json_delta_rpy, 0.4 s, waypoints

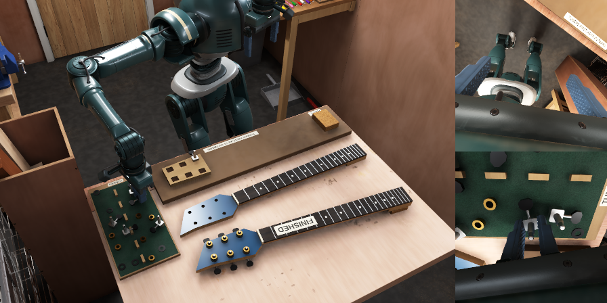R 317 -598 994, -1 0 -100, -100 7 0, 19. L 284 -52 1245, 0 0 -100, 0 -100 0, 110. Base. Camera 1083 -1002 2036, -49 49 -72, 71 71 0

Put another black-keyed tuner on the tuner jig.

{"right": {"position": {"x": 2.1, "y": 4.9, "z": 52.9}, "rotation": {"roll": 0.0, "pitch": -0.1, "yaw": 2.5}, "grip": 0.12}, "left": {"position": {"x": -0.1, "y": 0.2, "z": 0.1}}, "base": {"forward": -0.1, "left": 0.1, "turn_left": 0.0}}
